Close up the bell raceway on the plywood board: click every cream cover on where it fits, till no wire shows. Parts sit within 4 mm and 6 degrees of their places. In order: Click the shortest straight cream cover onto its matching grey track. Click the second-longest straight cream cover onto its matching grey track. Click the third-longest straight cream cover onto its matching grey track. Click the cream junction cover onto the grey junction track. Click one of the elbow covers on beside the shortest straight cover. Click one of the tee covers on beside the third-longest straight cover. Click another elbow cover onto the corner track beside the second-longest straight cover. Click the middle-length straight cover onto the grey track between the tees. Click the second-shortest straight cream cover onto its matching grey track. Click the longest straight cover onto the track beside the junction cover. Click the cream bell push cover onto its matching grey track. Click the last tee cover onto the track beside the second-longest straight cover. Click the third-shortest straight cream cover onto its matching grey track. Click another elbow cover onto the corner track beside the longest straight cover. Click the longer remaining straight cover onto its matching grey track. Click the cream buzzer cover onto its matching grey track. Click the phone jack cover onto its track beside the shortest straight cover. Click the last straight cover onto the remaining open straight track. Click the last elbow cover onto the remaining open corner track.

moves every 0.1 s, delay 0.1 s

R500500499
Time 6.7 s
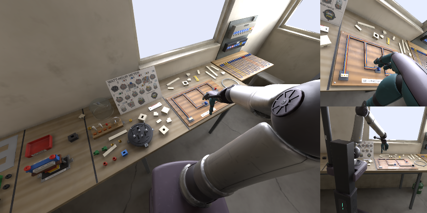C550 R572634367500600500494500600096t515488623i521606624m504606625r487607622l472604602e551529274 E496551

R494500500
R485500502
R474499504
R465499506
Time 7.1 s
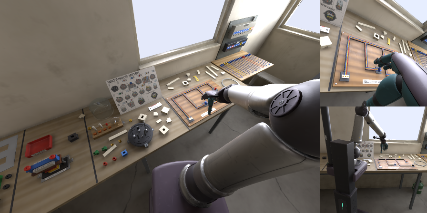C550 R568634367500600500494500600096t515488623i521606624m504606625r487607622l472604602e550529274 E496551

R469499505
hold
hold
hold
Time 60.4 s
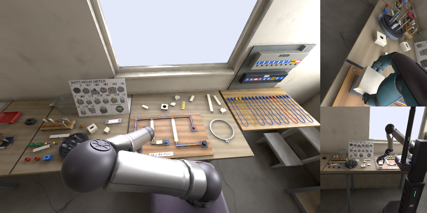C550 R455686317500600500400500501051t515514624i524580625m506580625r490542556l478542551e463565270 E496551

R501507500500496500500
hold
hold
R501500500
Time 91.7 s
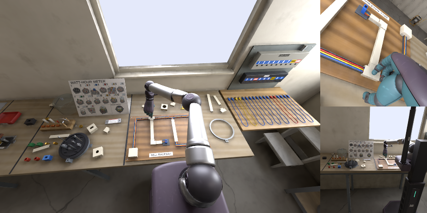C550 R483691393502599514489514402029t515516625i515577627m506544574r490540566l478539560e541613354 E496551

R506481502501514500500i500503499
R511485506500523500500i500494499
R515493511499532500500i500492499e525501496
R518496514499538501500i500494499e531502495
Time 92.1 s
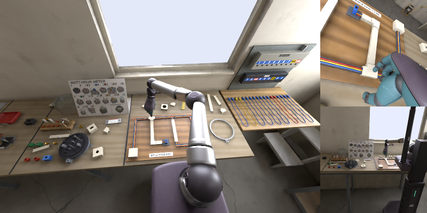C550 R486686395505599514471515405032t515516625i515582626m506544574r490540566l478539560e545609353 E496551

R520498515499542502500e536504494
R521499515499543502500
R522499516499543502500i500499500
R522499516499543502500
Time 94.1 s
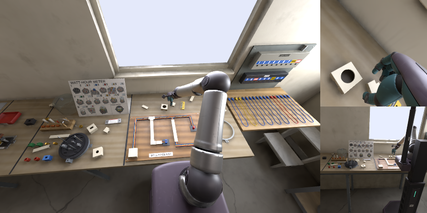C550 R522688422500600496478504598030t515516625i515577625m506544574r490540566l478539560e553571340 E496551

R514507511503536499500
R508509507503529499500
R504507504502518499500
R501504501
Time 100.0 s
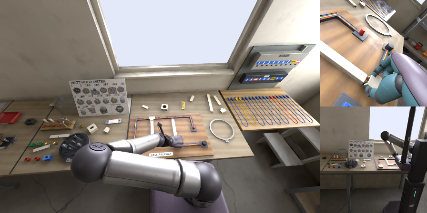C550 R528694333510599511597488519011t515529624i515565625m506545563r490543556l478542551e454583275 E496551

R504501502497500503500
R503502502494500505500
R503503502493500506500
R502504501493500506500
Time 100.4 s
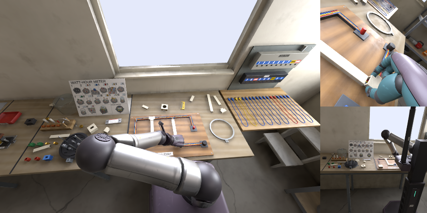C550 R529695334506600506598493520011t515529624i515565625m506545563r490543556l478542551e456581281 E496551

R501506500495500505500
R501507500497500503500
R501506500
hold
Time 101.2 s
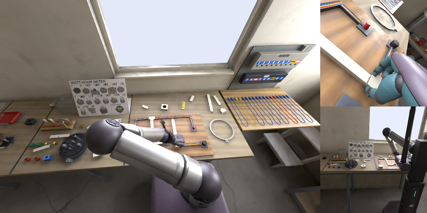C550 R529697334501600501598499520011t515529624i515565625m506545563r490543556l478542551e461576290 E496551

R501498499t500497500i500503500
R501493499t500495500i500505500
R501486499t500489500i500511500m500498503r500498503l500499504
R501484499m500500506r500499503l500499503
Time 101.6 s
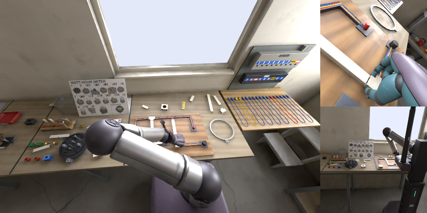C550 R529695334501600501598499520017t515525624i515569625m506545563r490543556l478542551e461575289 E496551

R500486498499500501500t500494500i500506500m500500506r500498506l501498506
R495491494499500505500i500501500m500500506r500499503l500500503
R490495489498500509500i500499500m500500505l500500503
R486497486498500512500m500499505r500498503l500500502
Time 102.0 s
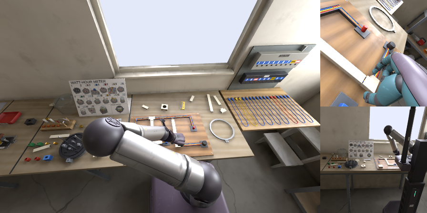C550 R528691333498600500598502520029t514517624i515577625m506544570r490541561l478540556e463570287 E496551

R486498485498500512500
R490499489498500509500r500499503
R495499494r500500502l501500501
hold
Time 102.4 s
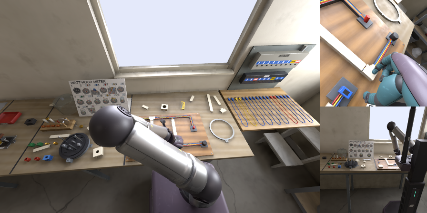C550 R522691328485599497597515520028t514517624i515577625m506543574r490539564l478540558e471560290 E496551

Rr500501501
Rr500501501l500499501
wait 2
R501500499
R502501498
hold
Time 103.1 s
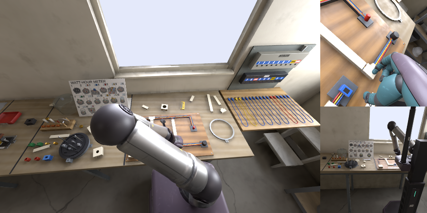C550 R522691328485599497597516520028t514517624i515577625m506543574r490540566l478539560e472559290 E496551

R502500499
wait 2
R501502499
R501506499
R501510499
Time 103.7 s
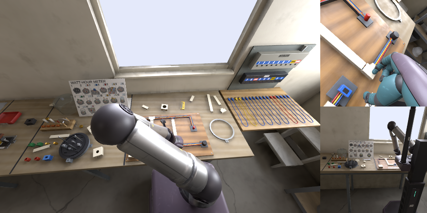C550 R522691328485599497597516520028t514517624i515577625m506543574r490540566l478539560e472560291 E496551

R501512500
R499515499
R498518499i500503501
R497517499
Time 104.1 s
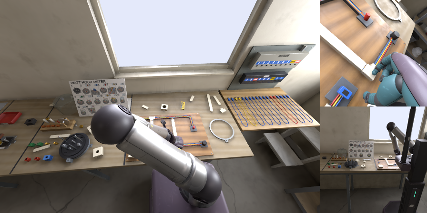C550 R523693328486599498597514519026t514517624i515573624m506543574r490540566l478539560e470562292 E496551

Ri500507503
R495516499i499509504
Ri499510504
Ri499512504
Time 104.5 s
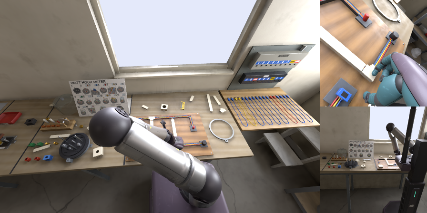C550 R524693329488599499597512519025t514517624i516570623m506543574r490540566l478539560e468564292 E496551

R495514499t500502500i499508503
R495506499t500501500i499509503
R495496499i499510503
R496485499498499502500i499510503
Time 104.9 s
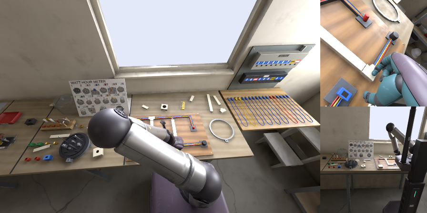C550 R523693329488599499597512519025t515518624i515572624m506543574r490540566l478539560e468564291 E496551

R499475499499500499500
R500464499501500492500i500499500
R499460498503500487500i500495499
R498470499503500489500
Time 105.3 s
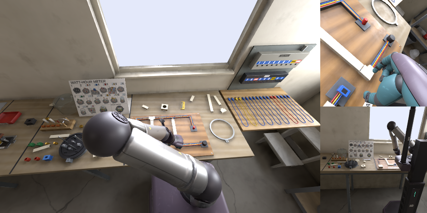C550 R523685328490599498597510520029t515518624i514581627m506543574r490540566l478539560e470559281 E496551

R499484499i500497499
hold
hold
Ri500499500
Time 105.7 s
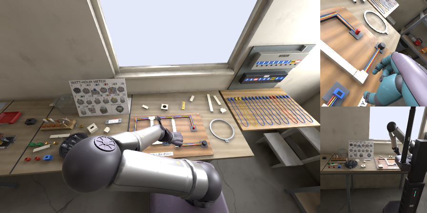C550 R522678328500600500598500520027t515518624i515576625m506543574r490540566l478539560e468560269 E496551

hold
Rt500497501i501504501m500500504
Rt500488501i501514501m499502519
Rt501481501i506524500m498522542
Rt501475498i506524498m500555545
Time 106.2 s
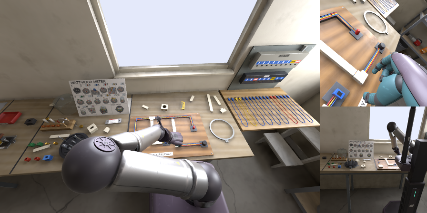C550 R522678328500600500598500520032t514514625i515581626m506543580r490540566l478539560e467560269 E496551

Rt501481498i506516498m500554531
Rt500488498i504508499m502538510
Rt500495499m501519500
hold
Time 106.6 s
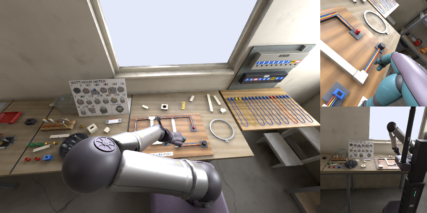C550 R522678328500600500598500520096t515489624i522605624m505597626r490540566l478539560e467560269 E496551

B501501500
B508504500
B522509500
B537514499
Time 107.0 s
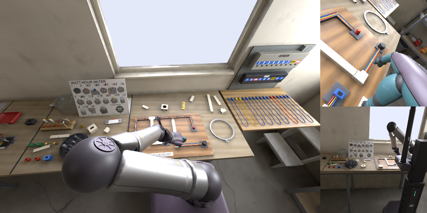C550 R522678328500600500598500520096t515488623i523605625m506606625r490540566l478539560e467560270 E496551

B546518499
B548519499
B544517500
B534513500
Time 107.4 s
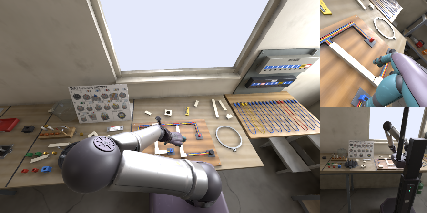C550 R522678328500600500598500520096t515488623i523605625m506606625r490540566l478539560e467560268 E496551

B519508500
hold
hold
hold
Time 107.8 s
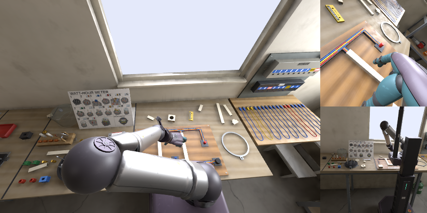C550 R523678327500600500598500520096t515488623i523605625m506606625r490540566l478539560e468560267 E496551

hold
hold
hold
hold
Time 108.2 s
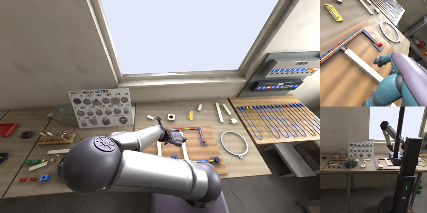C550 R522678328500600500598500520096t515488623i523605625m506606625r490540566l478539560e467560269 E496551

hold
R511500506t500510501i500489500m500489500
R523500514501500500500t500511501i500488500m500488500
R538500524502500500500t500514501i500488500m500488500
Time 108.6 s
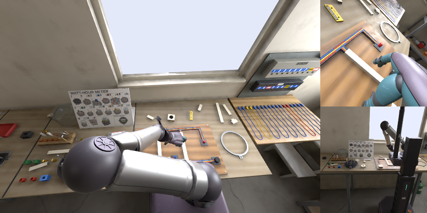C550 R523678329500600500598500520096t515490624i523603625m506604625r490540566l478539560e467560270 E496551

R549500531502500501500t500512500i501489500m500488500
R557499537503501501500t500513500i501487500m500488500
R562499540t500512500i500488500m500488500
R565499542503501500500t500511500i500494500m500489500
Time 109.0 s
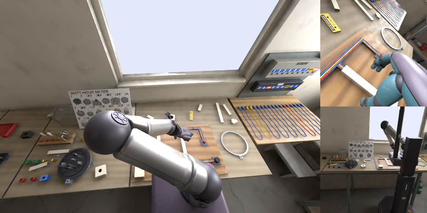C550 R538678339499600502598501520065t515507624i524585625m506587625r490540566l478539560e471560289 E496551

R566500542503500500500t500505500m500498500
R566500542504500500500i500496500m500496500
R566500541t500498500i500499500m500499500
R566499541503501500500t500507499i499496499m500494499r500500499l501500499
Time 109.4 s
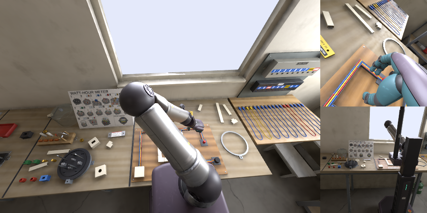C550 R560678353498600505598501519048t515516624i524578625m506579625r490540566l478539560e486560313 E496551

R566499541503501500500t499503500i500499500m500498500r500499500l501500500
R566499542504501500500t500508499i500496499m500497499r500500499l500500499
R566499542504500500500t500499500i500501500m500501500r500500501l500500501
R566499541i500500501
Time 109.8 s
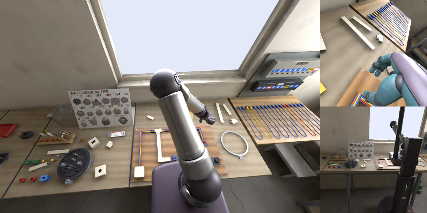C550 R583678368498600508598500518041t515520624i524575625m506575625r490540566l479539559e506561329 E496551

R565499541503500501500i500501501m500501501
R565499541503501501500
R565499541504501500500
R565500541504501500500
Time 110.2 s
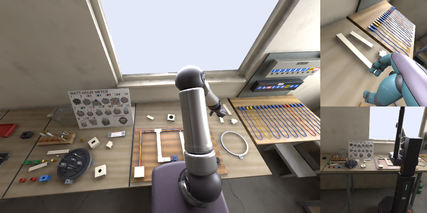C550 R606678383497599511598501518042t515519624i524575626m506576625r490540566l479539560e528564337 E496551

R564503541e561525511
R564507541503500500500e561532510
R562512539504500500500
R554519534
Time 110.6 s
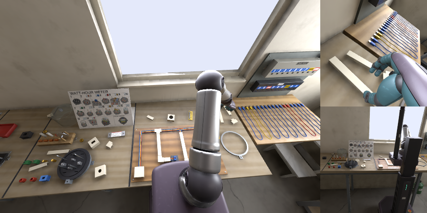C550 R629680398497599514598500518042t515518624i524575626m506576625r490540566l479539560e550572341 E496551

R543525528503501500500
R528529519
R516529511502500500500
R506520504502500500500
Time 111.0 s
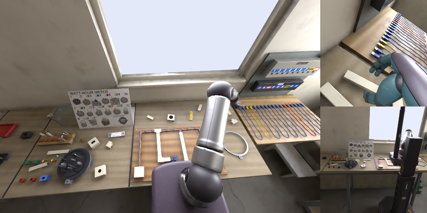C550 R645688409497598517599500517042t515518624i524575626m506576625r490540567l479539560e565588344 E496551

R501510501
hold
hold
hold
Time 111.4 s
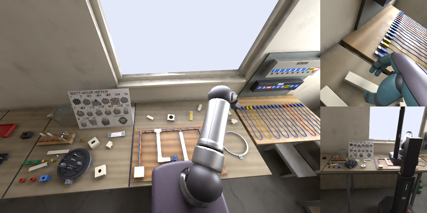C550 R647693410497598519599500517042t515518624i524575626m506576625r490540567l479539560e567593345 E496551

hold
R499498499
R498497499
hold
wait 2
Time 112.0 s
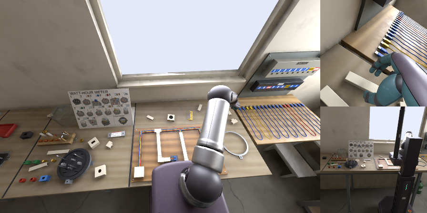C550 R647693410497598519599500517042t515518624i524575626m506576625r490540567l479539560e567592345 E496551

R499509498t500505501i500494500m500495500
R499518498
R499521498t500505500i500494500m500495500
R500517499t500506500i500494500m500495500
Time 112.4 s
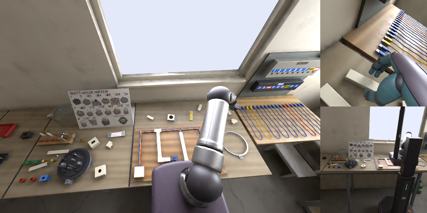C550 R647696410497598519599500517034t515522625i524570626m506571625r490540567l479539560e567594345 E496551

R500509499t500506500i500494500m500495500
Ri500494500m500495500
Rt500505500i500494500m500495500
Rt500501500i500498500m500495500
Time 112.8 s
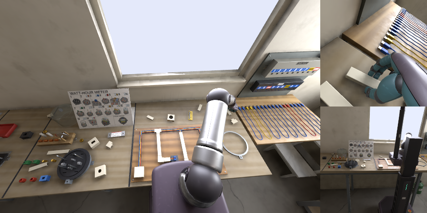C550 R647700410497598519599500517023t515528625i524564626m506566625r490540567l479539560e567598346 E496551

Rm500495500
Rt500507498i500496499m500498499r500500499l500500499
Rt501516496i499492498m500496498r500500497l500500498
R499496499t502524492i498488496m500492496l501500497
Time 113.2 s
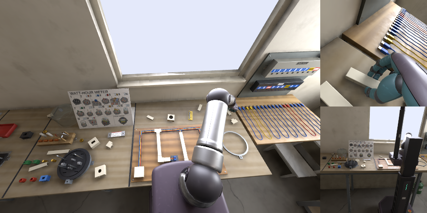C550 R647700410497598519599500517020t515528625i524563626m506563626r490540566l479539560e567598346 E496551

R498485498500498500500t502524492i498487496m500491496r500500497
R495472497500496499500m500490495r500500497l501501497
R484461492500491499500r500500497
R470457487501486498500m499490496r500500497l501500498
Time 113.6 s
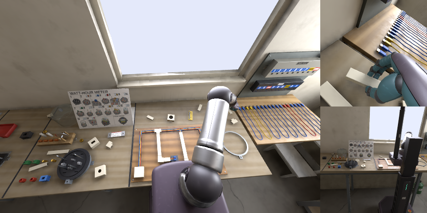C550 R646694409497598519598499520018t515530624i524562626m507563625r490540562l479539556e567594345 E496551

R453461480501481498500r500500497l500500498
R440470475501479498500
R432481472501479498500t503523492r500501497l500500498
R429488471501479498500
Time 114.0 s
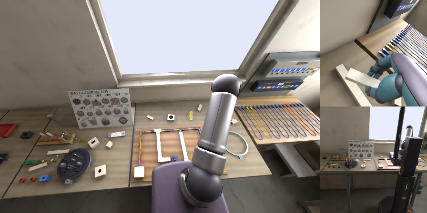C550 R630682403495598519591496541018t515530624i524562626m506563625r490540559l479540554e562573338 E496551

R428494470501478498500l500501498
R429497469501478498500
R429499469501478499500r499501499
R429500469501478499500e482479485
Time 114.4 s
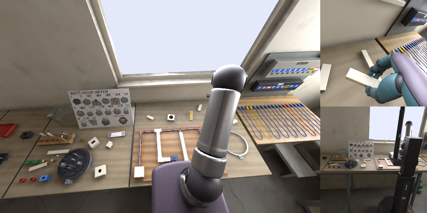C550 R605680393494598519577493563018t515530624i524562626m506563625r490541557l479540552e555559331 E496551

R429500469502478499500l500501499
R428500470502479499500r500501499
R429500470502479500500
R430500470502479500500
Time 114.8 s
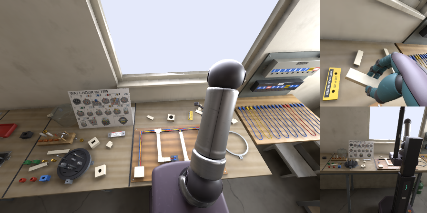C550 R579679383491598519558490581018t515530624i524562626m506563625r490542556l478541551e548552326 E496551

R430500469502478500500
R430500469502478499500
R430500469502478499500
R430501470502479500500
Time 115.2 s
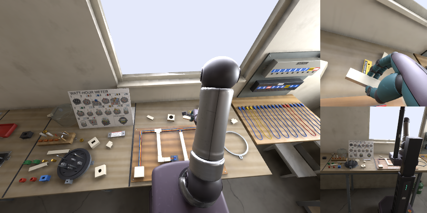C550 R554680373487597518535487593018t515530624i524562626m506563625r490542556l478542551e541548323 E496551

R431503470502479500500t504522493i497486495r500501500
R433507471502479500500
R440513473502480500500
R450520478502483501500e475524523
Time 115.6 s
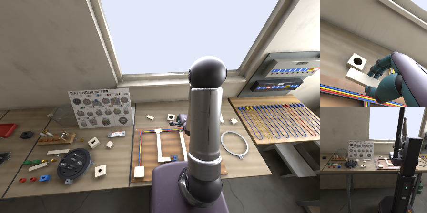C550 R530681363483597517510485598018t516529625i524562626m506563625r490543556l478542551e533548324 E496551

R466525485502487501500e482530528
R480526490501490501500e489532529
R492518495501494501500e497523520
R498509497
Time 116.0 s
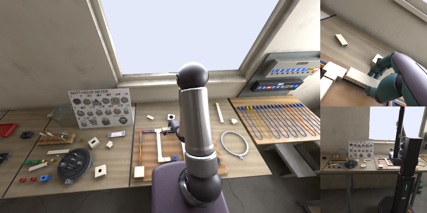C550 R518690358480597516494483598018t516529625i524562626m506563625r490543556l478542551e526558332 E496551

hold
R501500499
hold
hold
hold
